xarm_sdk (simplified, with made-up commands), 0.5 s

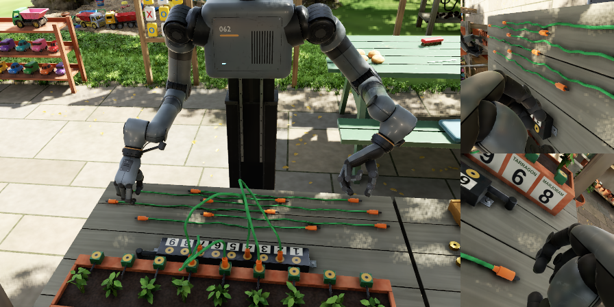R 414 -351 66, 0 0 -100, 98 -22 0, 12, tips 18 26 108, 26 66 109, 6 44 75, -13 40 67. L 448 336 155, 66 -4 -75, 30 93 22, 30, tips 17 -24 123, 26 -70 125, 6 -70 124, -13 -40 67. Base. Camera 1343 85 879, -82 -10 -56, -10 99 -4
right.set_servo_cartesian([414.4, -350.8, 65.5, -180.0, 0.2, 77.4])
right.set_gripper_position(106)
right.move_thumb(17.7, 26.4, 107.6)
right.move_index(25.7, 65.8, 109.1)
right.move_middle(5.6, 43.9, 75.1)
right.move_ring(-13.1, 40.0, 66.7)
left.set_servo_cartesian([448.1, 336.2, 155.3, 163.7, 38.7, 151.9])
left.set_gripper_position(264)
left.move_thumb(16.6, -23.7, 123.5)
left.move_index(25.6, -70.1, 124.5)
left.move_middle(5.6, -70.1, 124.2)
left.move_ring(-13.1, -40.1, 67.0)
base.move(0.0, 0.0, 0.0)

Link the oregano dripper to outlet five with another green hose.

right.set_servo_cartesian([429.1, -339.9, 43.5, -180.2, 0.1, 77.5])
right.set_gripper_position(105)
right.move_thumb(17.8, 26.2, 107.6)
right.move_index(25.5, 66.0, 109.1)
right.move_middle(5.6, 43.9, 75.7)
right.move_ring(-13.1, 40.0, 67.2)
left.set_servo_cartesian([448.1, 336.2, 155.1, 163.7, 38.6, 152.0])
left.move_thumb(17.1, -24.4, 123.4)
left.move_index(25.6, -70.2, 124.5)
left.move_middle(5.6, -70.2, 124.2)
left.move_ring(-13.2, -39.8, 66.8)
